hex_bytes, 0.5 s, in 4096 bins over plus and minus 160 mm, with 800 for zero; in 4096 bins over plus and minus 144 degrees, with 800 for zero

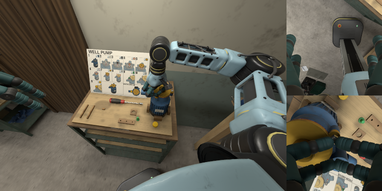R 58 380 346, 1 100 0, -87 1 -48, 0, tips 19 -8 109, 19 9 109, -19 6 107, -19 -5 107. L -306 185 124, 0 100 0, 91 0 41, 112, tips 19 66 131, 19 -66 131, -19 -66 131, -19 66 131. Base. Head -24 49. Camera 1391, 0 75 66, 100 0 0

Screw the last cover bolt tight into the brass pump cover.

85F8BF7FC7FE80151DE1F80078582080089B83280089282D80076E82D8047FE802800800800000800800800800800800800800800800800800800800800800800
